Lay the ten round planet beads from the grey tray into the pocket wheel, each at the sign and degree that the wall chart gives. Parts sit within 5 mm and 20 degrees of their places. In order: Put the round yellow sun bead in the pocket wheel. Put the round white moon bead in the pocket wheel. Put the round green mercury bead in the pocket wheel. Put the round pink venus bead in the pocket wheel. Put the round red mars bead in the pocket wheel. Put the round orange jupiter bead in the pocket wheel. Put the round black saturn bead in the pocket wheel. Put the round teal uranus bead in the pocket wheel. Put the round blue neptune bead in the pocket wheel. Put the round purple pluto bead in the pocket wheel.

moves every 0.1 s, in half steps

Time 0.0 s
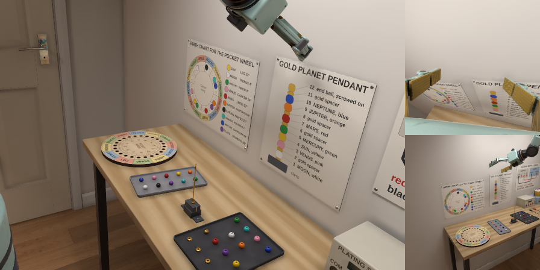C524 R548523478551543575566537434176e446389383

hold
B496500500
B486500500
B473500500
B459500501
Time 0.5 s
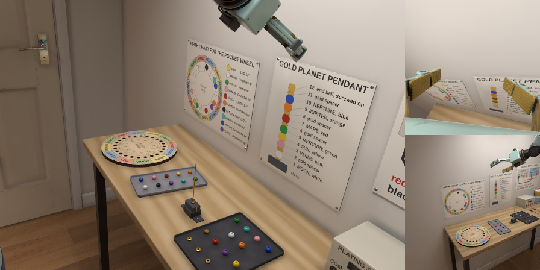C524 R544523475550543575566537434176e442390381

B449500501
B442500501
B439500501
B440500501
B445500501
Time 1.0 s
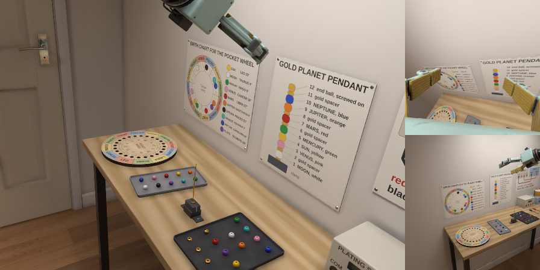C524 R517523459550543575566537435176e417389365

B453500501
B464500501
B478500500
B491500500
hold
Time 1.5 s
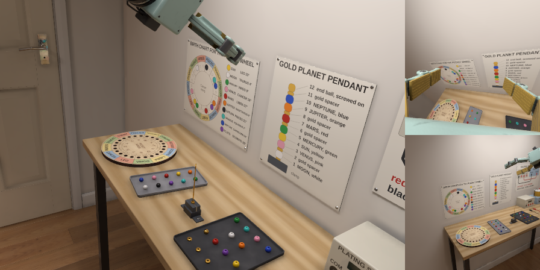C524 R505523452550543575566537435176e403389356

hold
hold
hold
R500502500500500500460
R499508504497498503460
R496520511493494506460
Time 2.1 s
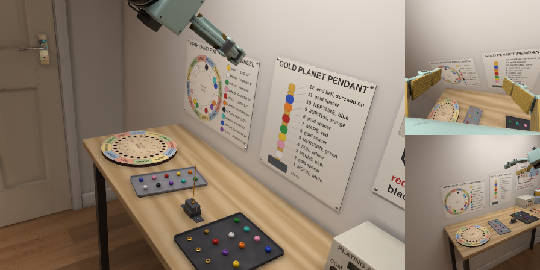C524 R506524452550544575566537435167e404390357

R492536520486488511460
R490554527479484515460
R489564531471482515460
R487568534466482512460
R487568534463484507460
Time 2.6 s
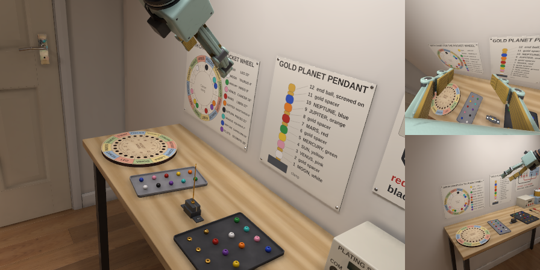C524 R503537459534562570571532437107e409392362

R487570534462486503460
R485572534465492500460
R483574533467498498460
R483574531473510500460
R486572528482524504473
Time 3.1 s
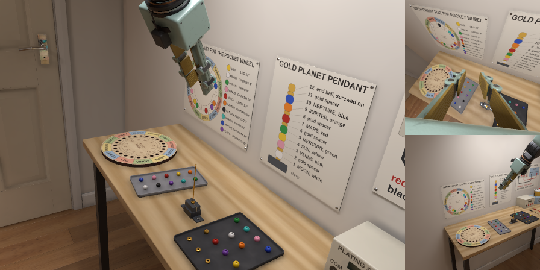C524 R499556468530581551574514434035e413398377

R487570524489536507500
R487568522492540508500
R486566520493540506500
R488568517495540503500
R488570519496538499500
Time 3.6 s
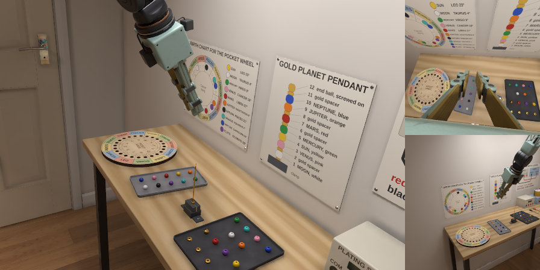C524 R497573473539586533547512413023e415406394

R487576522495536495500
R485580522491524488500
R483582524487508480500
R484576518488494476500
R486574520490486476500
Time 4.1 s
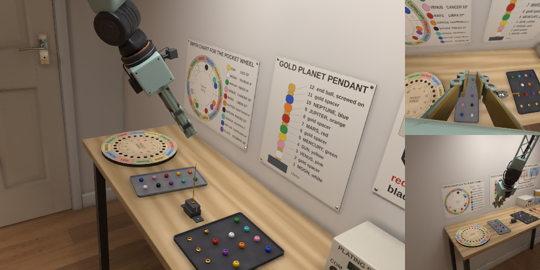C524 R494591478551583521533503406023e416419416

R486574518495482477500
R487574513499480480500
R486576511507480484500
R490574509510480489500
R491564506513482495500
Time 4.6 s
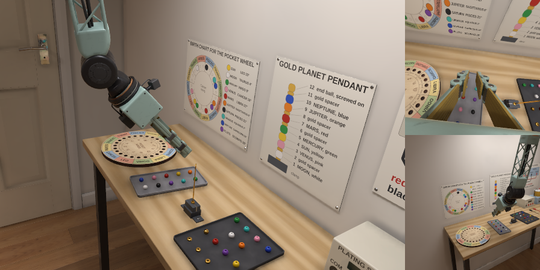C524 R490612483562573530548495413023e422435433

R494544501512488499500
R496526499509492502500
hold
R501504496
R500502498
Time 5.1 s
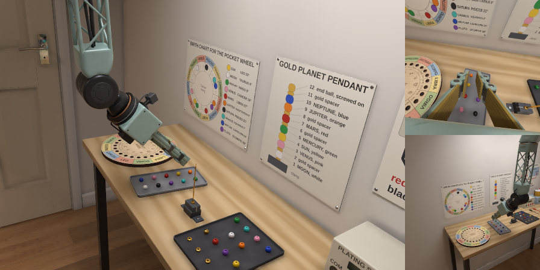C524 R490618483560571538554500416023e428441435

hold
hold
R499510504
R496522509
R494534512
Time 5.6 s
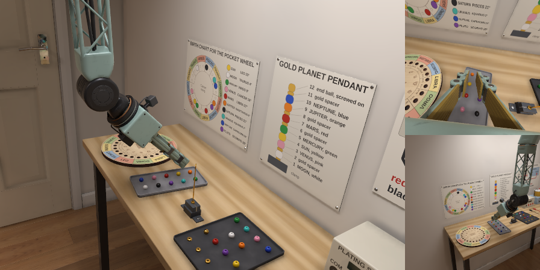C524 R489621484559571538554500416023e429443436

R496538509500500498500
R499538504
R500534502
R500520500
R498514500
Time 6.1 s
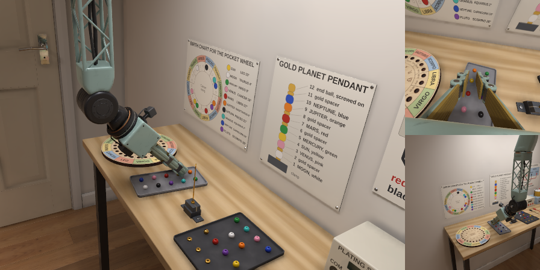C524 R489629485560571538554500416023e431451442

hold
hold
hold
R500500500500500500487
hold
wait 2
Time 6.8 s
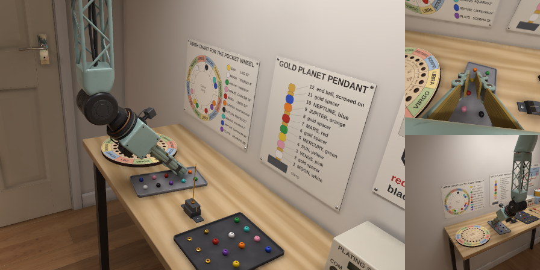C524 R489629485560571538554500416013e431452442

hold
hold
R500498500500500500496
R500500500500500500504
R500500500
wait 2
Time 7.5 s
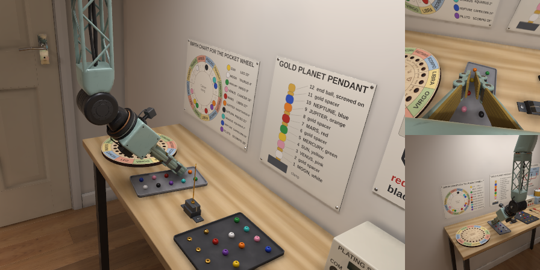C524 R489629485560571538554500416012e431452442

R500482500
R498464500
R489454505500498500500
R475458514499496502500
R451468528498494500500
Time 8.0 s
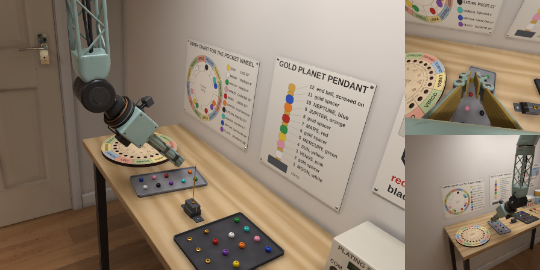C524 R485620487559571539555500417012e427445439

R429478537500490500500
R418490546500488500500
R412498547500486500500
R409504550500486500500
R411510549502486501500
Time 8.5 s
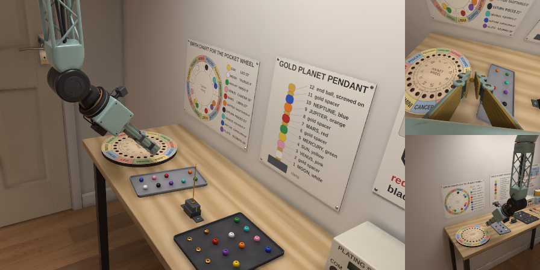C524 R466619497556571544563499422012e411442445

R414514547500486502500
R422518543500486502500
R440516532500488502500
R462512521
R481506508
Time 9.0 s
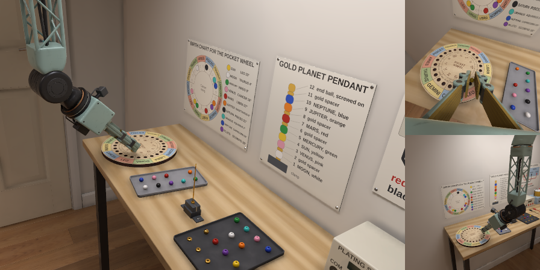C524 R448622507551571549570500428012e400445453

hold
hold
R502500500500498500500
hold
hold
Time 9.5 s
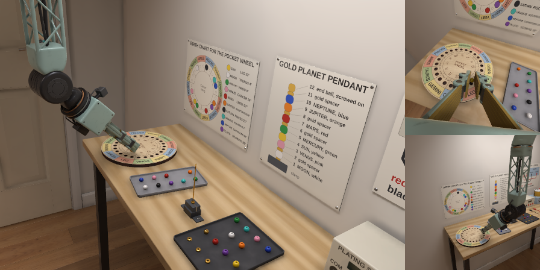C524 R448623507550571550570500429012e401445453

R500512500
R500522498
R500528500
R500522500502500500500
R500514500
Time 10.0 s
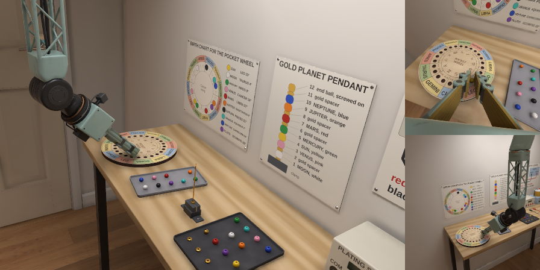C524 R448628507550571550570500429012e402450456

R500508500500500500510
hold
hold
hold
hold
hold
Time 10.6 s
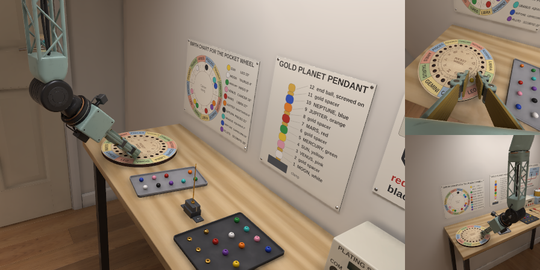C524 R448628507550571550570500429023e402450456

R500486500
R501470498
R505458487500502500500
R512462473500504500500
R521470448500508500500
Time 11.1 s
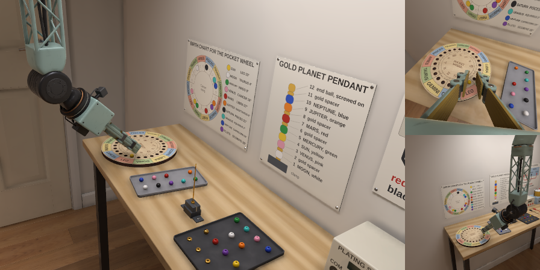C524 R449621504551571549569500428023e401444451

R532480427500510500500
R539492411500512500500
R541500404500514500500
R539508405500514500500
R539512405498514499500
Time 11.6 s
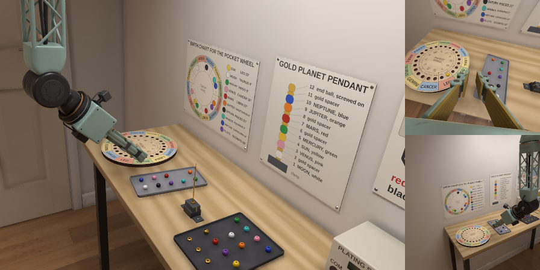C524 R457619485555571545563501422023e411441444

R540522407498514499500
R537528413498514499500
R528526436500512498500
R518518461
R508510482
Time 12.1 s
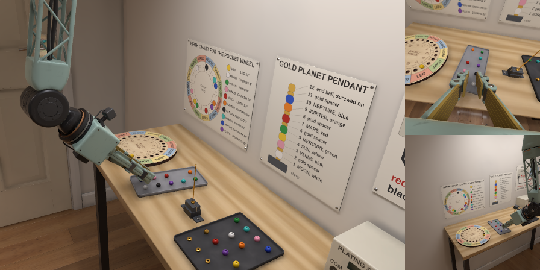C524 R465624464559571540555501417023e424447443

hold
hold
R498500500498502500500
hold
hold
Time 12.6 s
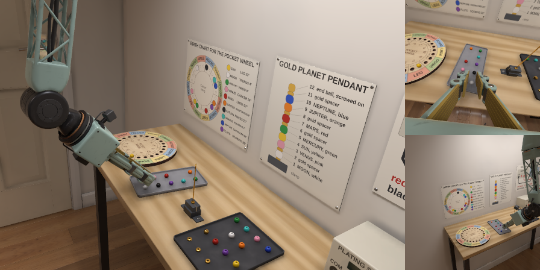C524 R466625463559571538554500416023e424447443

R500510500
R500520500
R502524500
R502520500
R500512500
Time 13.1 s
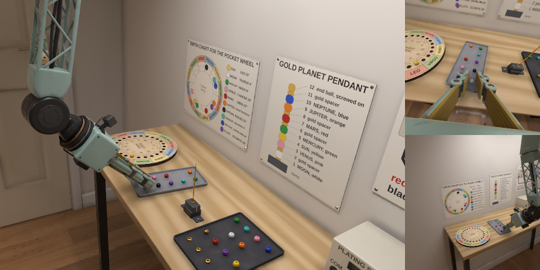C524 R466629463559571538554500416023e425452446

hold
hold
R500502500500500500487
R500502500
hold
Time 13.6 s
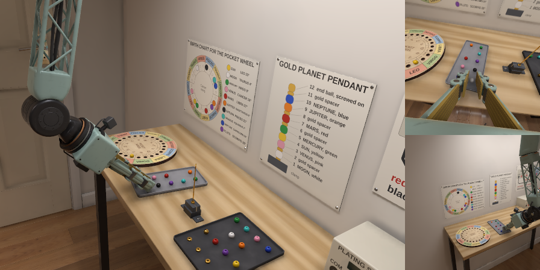C524 R466630463559571538554500416023e426453446

hold
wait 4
R500500500500500500496
hold
hold
R500482500
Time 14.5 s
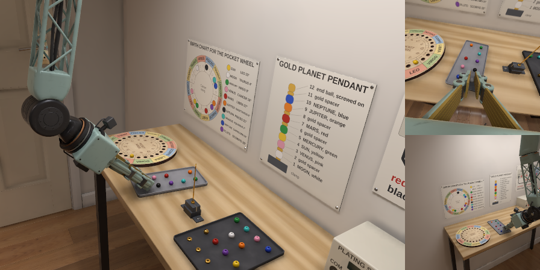C524 R466629463559571538554500416012e426453446

R499464502
R494454512500498500500
R487456526500496500500
R475466553500494500500
R464478574500490500500
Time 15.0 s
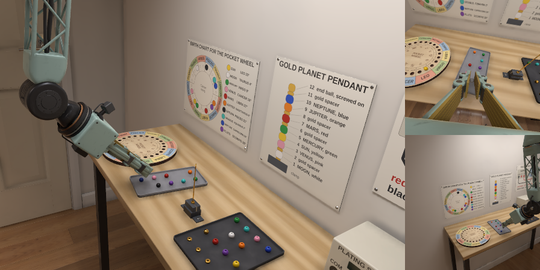C524 R463620468558571540556500417012e418442442

R458492592500488500500
R455498597500486500500
R453498599500484502500
R453498597502484501500
R455498597502484501500
